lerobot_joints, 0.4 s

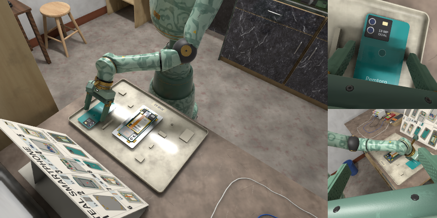R joints 50 45 -34 118 -88 70 -48, 405 -70 436, 4 95 -30, 99 -7 -10, 110. L joints 36 22 -42 68 32 -76 -103, 580 275 25, 48 20 -85, 39 -92 0, 84. Torso joints 453. Camera 662 890 748, -36 -53 -77, -86 50 6
{"right_j1.pos": 50.1, "right_j2.pos": 44.8, "right_j3.pos": -33.8, "right_j4.pos": 117.6, "right_j5.pos": -88.0, "right_j6.pos": 69.9, "right_j7.pos": -47.5, "right_grip.pos": 100, "left_j1.pos": 35.8, "left_j2.pos": 22.1, "left_j3.pos": -41.9, "left_j4.pos": 68.2, "left_j5.pos": 32.4, "left_j6.pos": -76.0, "left_j7.pos": -102.8, "left_grip.pos": 77, "t1.pos": 452.7}

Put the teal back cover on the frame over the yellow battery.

{"right_j1.pos": 50.0, "right_j2.pos": 44.8, "right_j3.pos": -33.8, "right_j4.pos": 117.6, "right_j5.pos": -88.0, "right_j6.pos": 69.9, "right_j7.pos": -47.5, "right_grip.pos": 100, "left_j1.pos": 35.8, "left_j2.pos": 22.1, "left_j3.pos": -41.8, "left_j4.pos": 68.2, "left_j5.pos": 32.5, "left_j6.pos": -76.1, "left_j7.pos": -102.8, "left_grip.pos": 57, "t1.pos": 452.7}
